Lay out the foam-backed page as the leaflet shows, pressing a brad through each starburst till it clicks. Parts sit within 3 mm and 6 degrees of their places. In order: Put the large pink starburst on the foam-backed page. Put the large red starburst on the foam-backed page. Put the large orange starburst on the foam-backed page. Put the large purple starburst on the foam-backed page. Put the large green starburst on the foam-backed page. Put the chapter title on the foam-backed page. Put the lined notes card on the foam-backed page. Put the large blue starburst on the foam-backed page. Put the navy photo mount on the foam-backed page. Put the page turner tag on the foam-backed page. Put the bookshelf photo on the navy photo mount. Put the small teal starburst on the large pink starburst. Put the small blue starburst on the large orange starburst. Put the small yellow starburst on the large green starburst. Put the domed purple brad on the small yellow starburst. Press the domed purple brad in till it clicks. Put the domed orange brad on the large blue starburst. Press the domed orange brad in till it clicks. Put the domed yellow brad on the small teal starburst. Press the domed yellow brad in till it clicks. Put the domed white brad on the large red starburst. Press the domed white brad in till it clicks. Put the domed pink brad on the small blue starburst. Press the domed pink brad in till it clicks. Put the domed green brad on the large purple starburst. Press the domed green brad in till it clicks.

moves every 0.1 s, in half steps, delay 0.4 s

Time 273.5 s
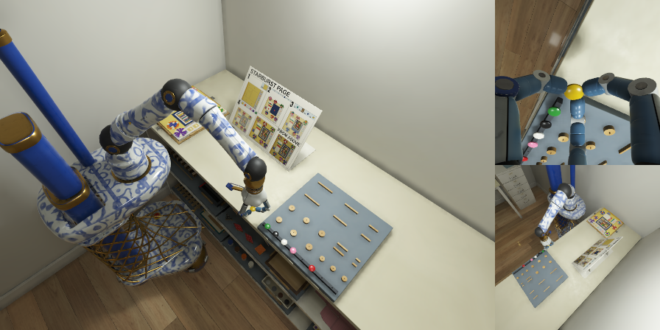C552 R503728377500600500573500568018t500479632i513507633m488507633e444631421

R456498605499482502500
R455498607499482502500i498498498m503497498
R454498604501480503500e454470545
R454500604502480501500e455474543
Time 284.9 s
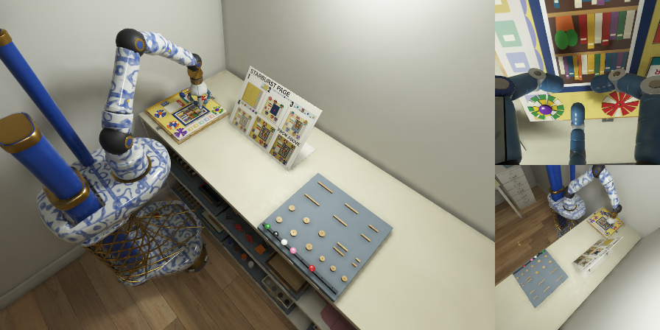C552 R437732531500600501484499599035t500474632i522512632m478513632e396622479

R548498398498518499500
R548498396497518501500
R548498398497518501500
R548498398498518499500e522492470
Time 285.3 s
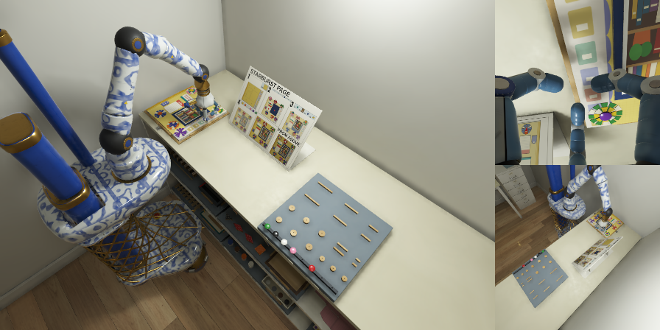C552 R448732507500600501499499600035t500474632i522513632m478513632e400616470

R546498396498518499500e523494472
R548498396498518499500e525498471
R548498396500518500500e530500470
R548498396500516500500e532504471
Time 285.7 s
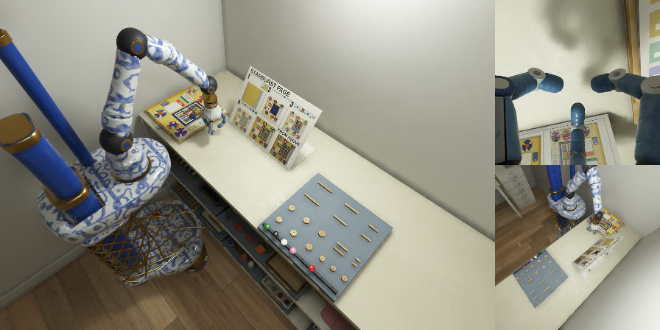C552 R459731485499600500512500599035t500474632i522513632m478513632e405612461

R548500398498518499500e534506470
R548500398498518499500e536508471
R548498398498518499500
R548498398498518499500
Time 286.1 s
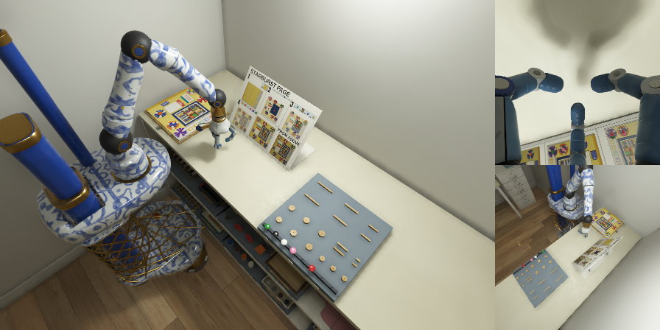C552 R469731463499600501525499597035t500474632i522513632m478513632e411612454

R548500396498518499500
R548500398500518500500
R548498396500518500500
R548498396498518499500
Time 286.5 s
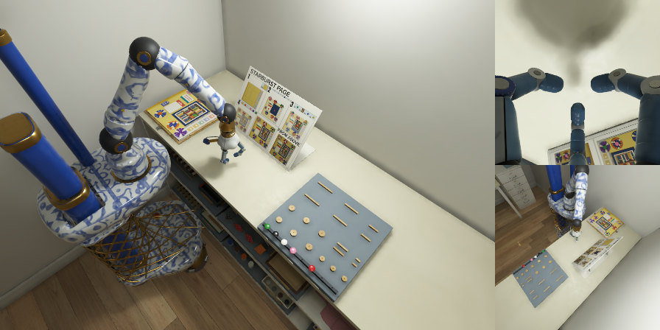C552 R479731441500600500537500593035t500474632i522513632m478513632e419613448

R548500396498518499500
R548500398498518499500e545534463
R548500396499518497500e544538461
R548500396501518498500
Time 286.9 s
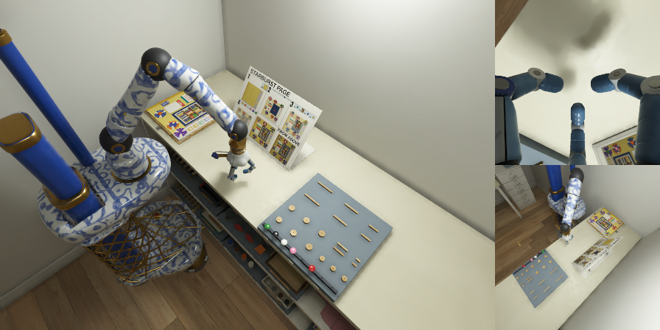C552 R489731419499600500549500587035t500474632i522513632m478513632e428617440

R548500396501518498500
R548498396499518497500
R544498403499516497500
R540500412498516499500
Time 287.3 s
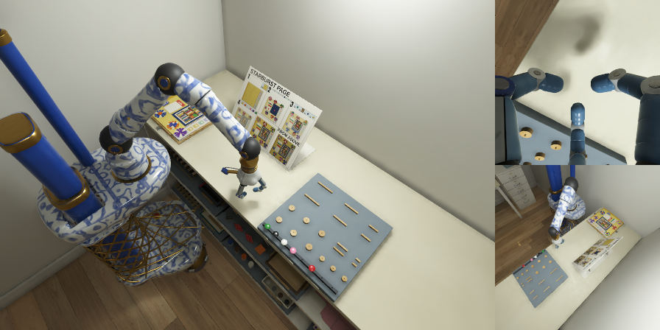C552 R499731397499600500560501580035t500474632i522513632m478513632e438625431

R531500432498512499500
R523500453499508497500
R511498476
R503500492501502498500
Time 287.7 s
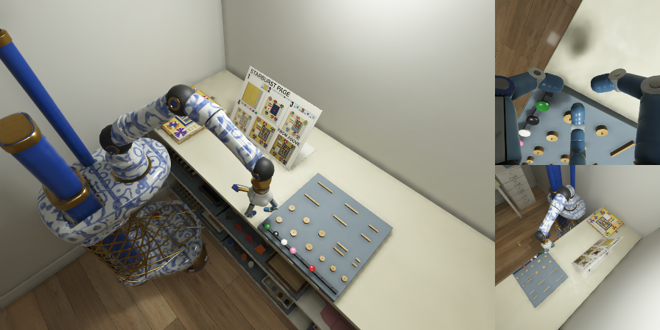C552 R509730376499600500569501572035t500474632i522513632m478513632e446635419

hold
hold
R502500501
B500494500
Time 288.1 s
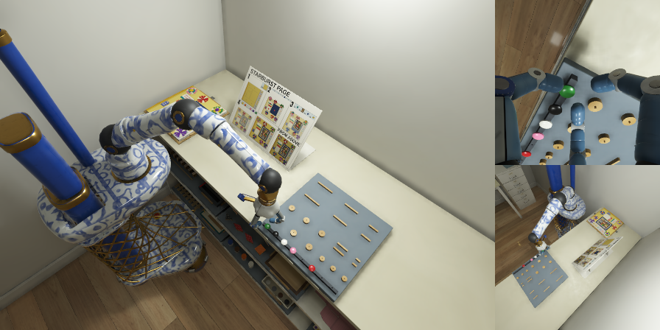C552 R513730367499600500573501568035t500474632i522513632m478513632e450642411

B499484501
B499472501
B499464501
B499460501
B498459502
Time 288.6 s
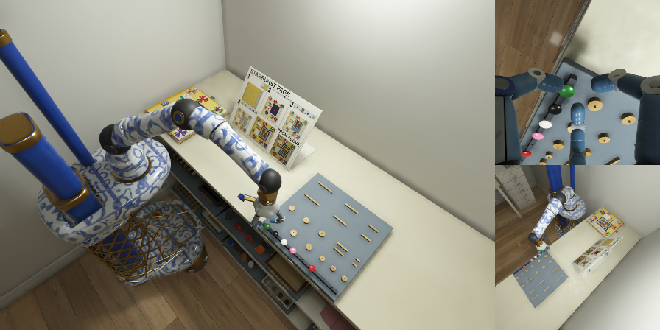C552 R513730367499600500573500568035t500474632i522513632m478513632e450642411

B498463502
B499470501
B500481500
hold
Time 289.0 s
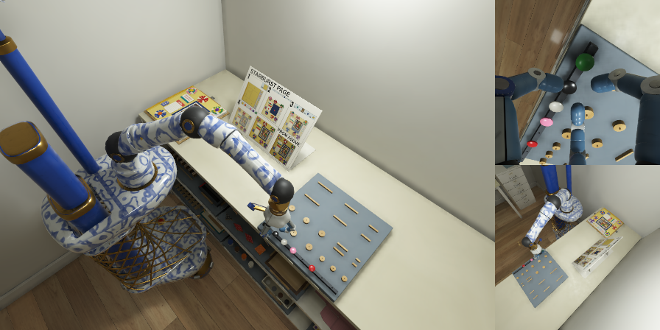C552 R523730357499600500573500568035t500474632i522513632m478513632e460642400

hold
hold
hold
hold
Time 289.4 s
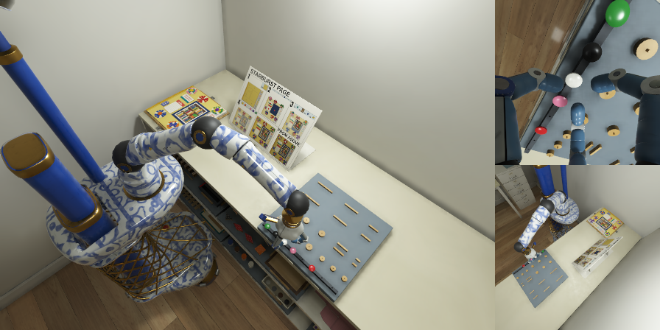C552 R531730348499600500573500569035t500474632i522513632m478513632e468642391

hold
R495514502
R492528504
R495530502
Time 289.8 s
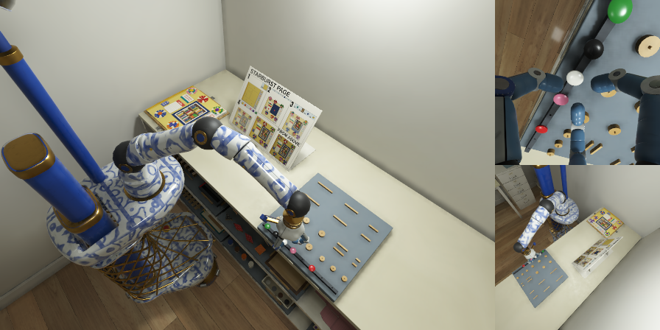C552 R532730348499600500573500569035t500474632i522513632m478513632e468642391

R497522501
R498514499
hold
R500500500
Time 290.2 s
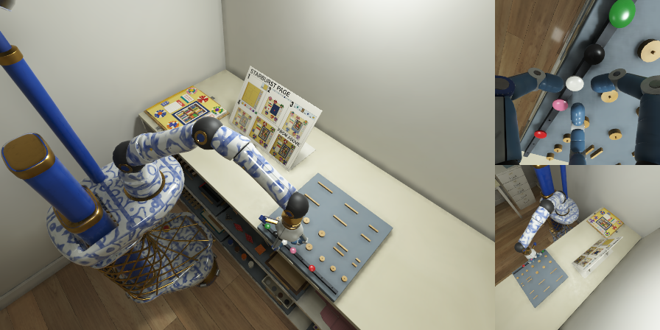C552 R531733348499600500573500569035t500474632i522513632m478513632e468642391

Rt500504500i498499500m502498500
Rt500506500i496498500m504497500
hold
Rt500504500i496498500m504498500
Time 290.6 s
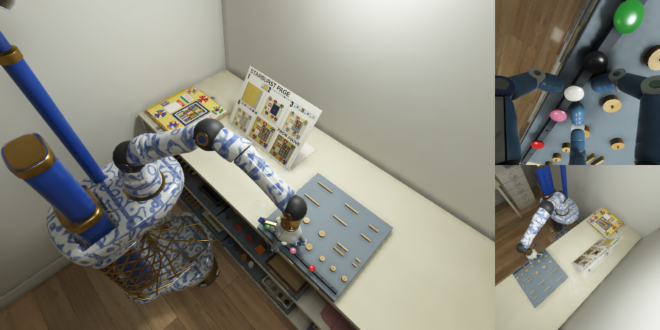C552 R530737348499600500573500569035t500474632i522513632m478513632e469644391

Rt500498500i496498500m504498500
Ri496498500m504498500
Ri496498500m504498500
Ri496498500m504498500
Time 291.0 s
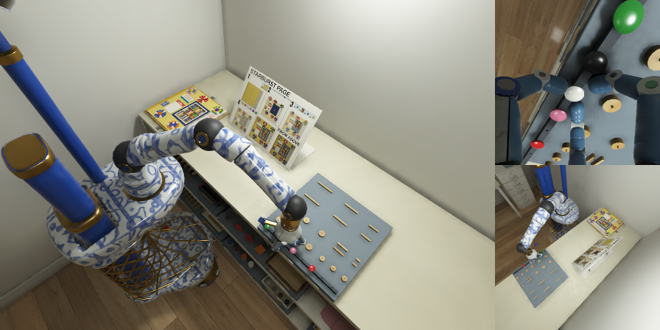C552 R530736348499600500573500569027t500479632i519511632m482510632e469644391

Ri496497500m504498500
Ri496497500m500499500
Ri496497500m499500500
Rt500503500i498499499m502499499
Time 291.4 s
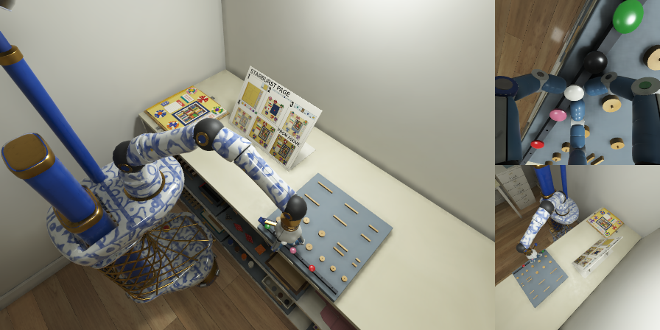C552 R530736348500600500573500569022t500477632i515509632m485509632e469644391

Rt500504499i498499498m504498498
Ri498498497
hold
hold
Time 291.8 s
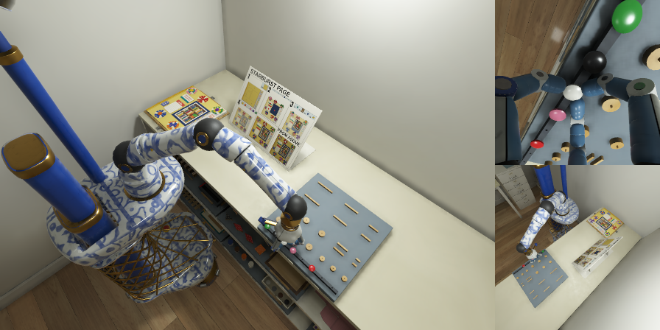C552 R530736348499600500573500569019t500477632i512507633m486508633e469644391

R500494500
R500488500
R500482500
R499476502
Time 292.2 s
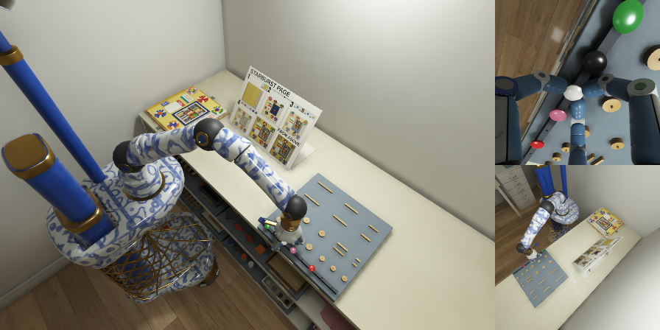C552 R530736348499600500573500569017t500478632i511507632m488508633e469644391

R494470511500498500500
R488466528500496500500
R475476557500492500500
R461490584500488500500
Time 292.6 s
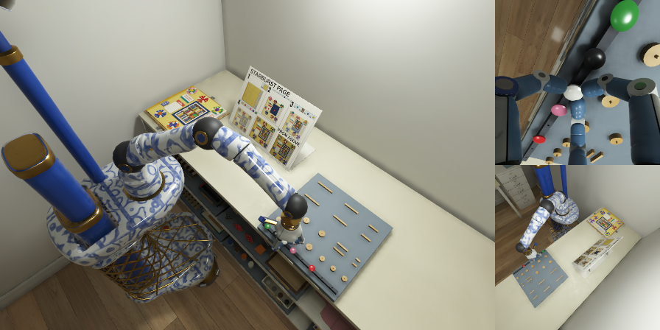C552 R530734348500600500573500569017t500478632i511507632m488508633e468643391

R453498600500486500500i498499499
R452498602499484502500e460452562
R453498600499484502500e461458560
R452498602499484502500
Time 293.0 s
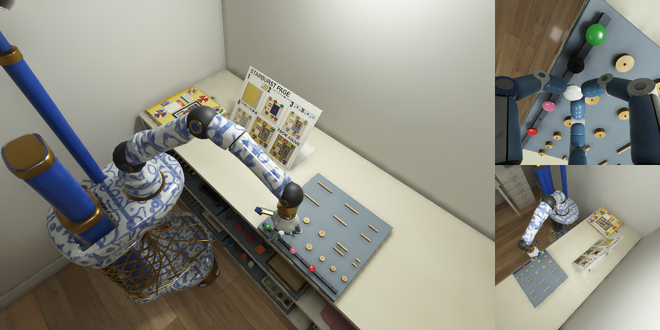C552 R528729354500600500571500571017t500478632i511507632m488508633e465636396

R453498600501486503500
R455500601501486503500
R455500601500484500500
R453498600500484500500
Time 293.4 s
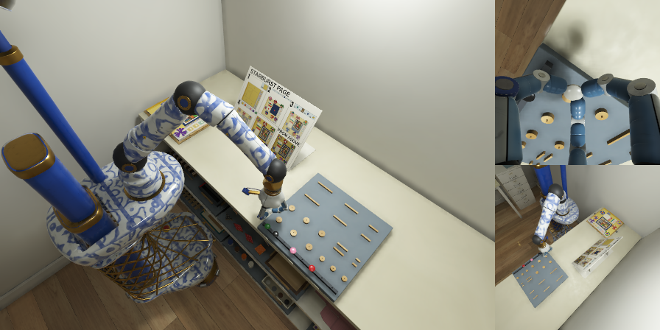C552 R517728378501600500562500579017t500478632i511507632m488508633e456625409

R453498600501486503500
R456500599501486503500
R455500601502486501500
R453498600500484500500
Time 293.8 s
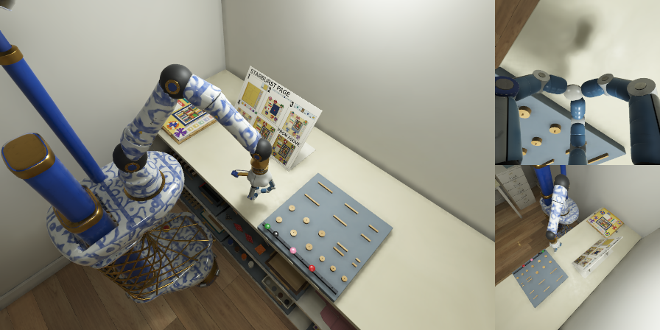C552 R507728399501600499553500585017t500478632i511507632m488508633e446617418

R454498598500484500500e462490535
R453500600501486503500e464494536
R454500603501486503500
R454500598502486501500
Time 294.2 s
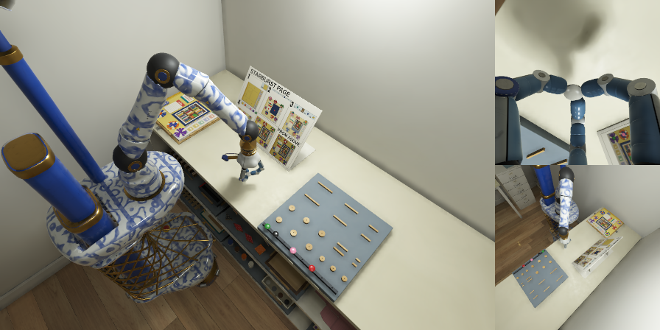C552 R497728420501600500544500590017t500478632i511507632m488508633e437612424

R454500598502484501500
R453500600500484500500
R455500601500486500500
R456500599502486501500
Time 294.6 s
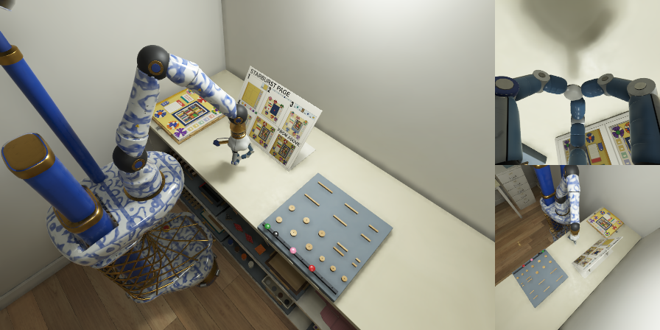C552 R487728442500600499533500594017t500478632i511507632m488508633e429611432

R456500599502486501500
R453500600502486501500
R453500600502484501500
R454500598502484501500
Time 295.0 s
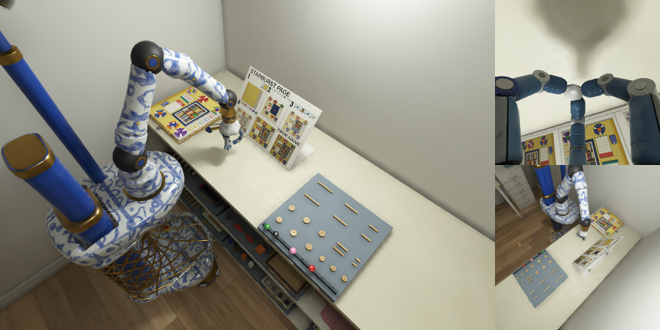C552 R477728463500600499523501597017t500478632i511507632m488508633e423611438

R456500599502486501500e476522542
R456500599500486500500e477524545
R455500601500486500500e482526544
R455500601502486501500e484528543
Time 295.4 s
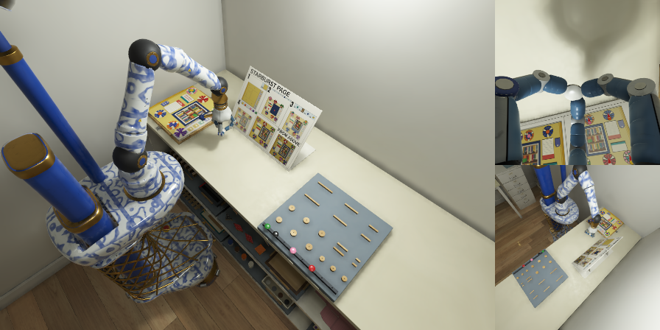C552 R468728484500600500512500599017t500478632i511507632m488508633e419613445

R454500598502486501500
R453500600502484501500
R455500601503484499500
R455500601503486499500
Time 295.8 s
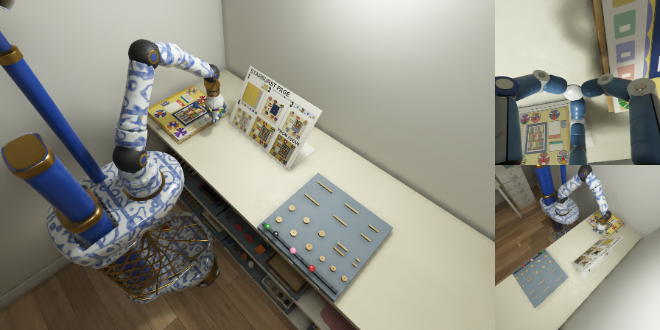C552 R458728505500600499502501600017t500478632i511507632m488508633e414618455

R456500599502486501500
R456502599502486501500
R460502594502486501500
R464500583502488501500
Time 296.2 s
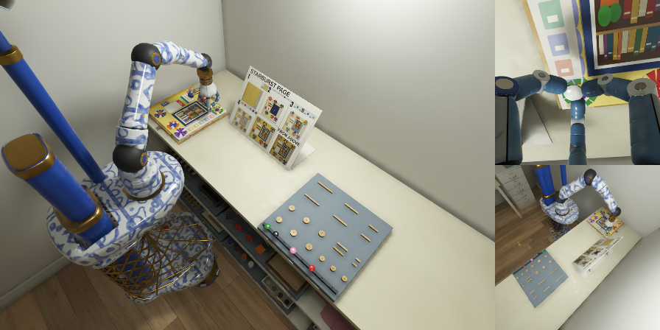C552 R448728527501600499491501600017t500478632i511507632m488508633e411626464

R473500563502492501500
R480500544502494501500
R492500523
R499500508
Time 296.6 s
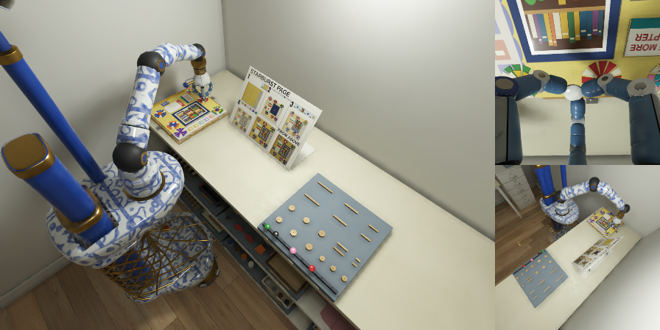C552 R439728547500600499480501598017t500478632i511507632m488508633e410640474

R500500500503500499500t500503499m504498498
hold
hold
R503512499
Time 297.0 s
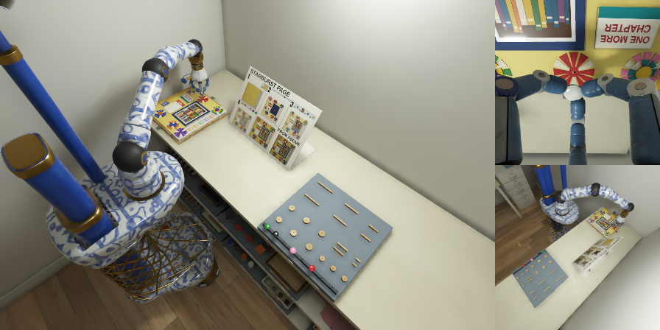C552 R435728554500600499477501597017t500478632i511507632m488508633e410650479

R503526499499500502500
R501530498
R501528498
R501522498
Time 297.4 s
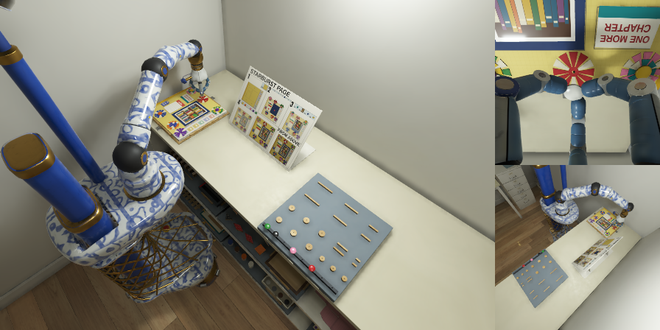C552 R435729555501600500477500597017t500479633i512507632m488508633e409649479

R500518500
hold
R500502500
hold
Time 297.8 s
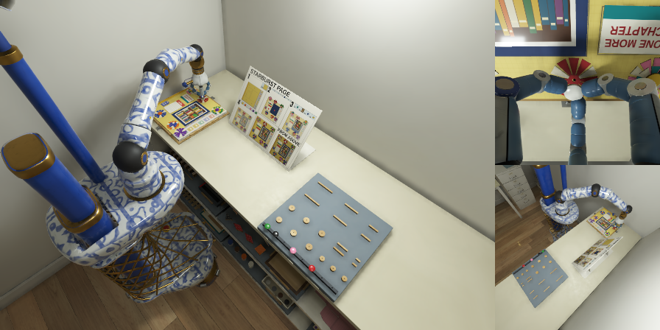C552 R435734554500600500477500597017t500479633i512507632m488508633e410651480

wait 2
R500502500
hold
R500504500
hold
R500502500m503496498
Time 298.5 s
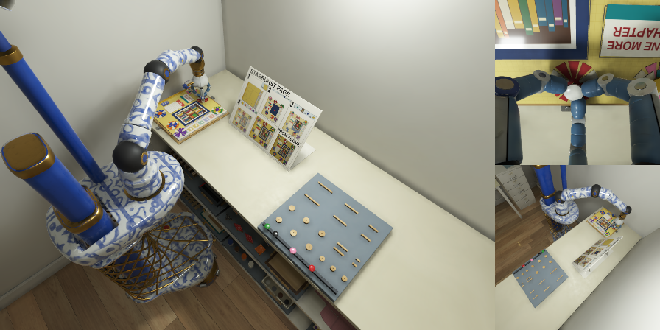C552 R435737554500600500477500597017t500479633i512507632m488508633e410652480

R500502500
R500504500
hold
R501502498
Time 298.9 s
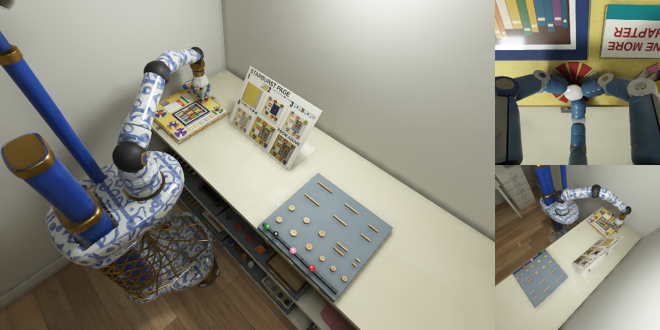C552 R435737554500600500477500597017t500479633i512507632m488508633e410652481

R501502498
hold
hold
hold
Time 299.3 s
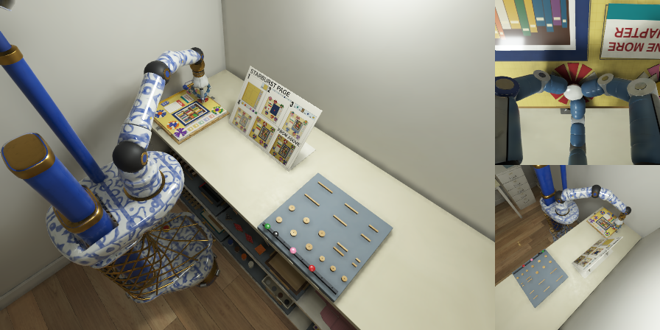C552 R435738554500600500477500597017t500479633i512507632m488508633e410653481

Rt500501499i499499500m502499499
Rt500501500i499500500m501500500
Rt500499500i501501500m499500500
Rt500498500i502501500m498501500
Rt500497500m498501500
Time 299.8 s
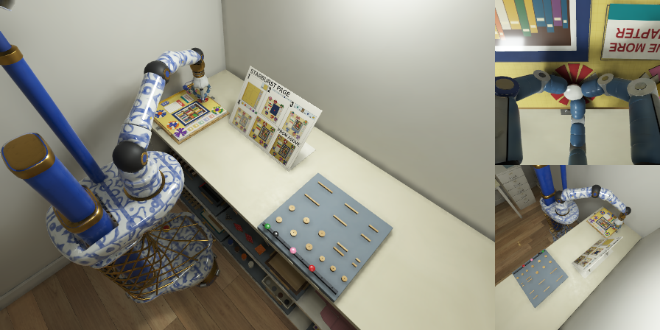C552 R435738554500600500477500597017t500479633i512507632m488508633e410653481

Rt500497500i503501500m497501500
Ri505503500m495502500
Rt500501500
Rt500503500i504502500
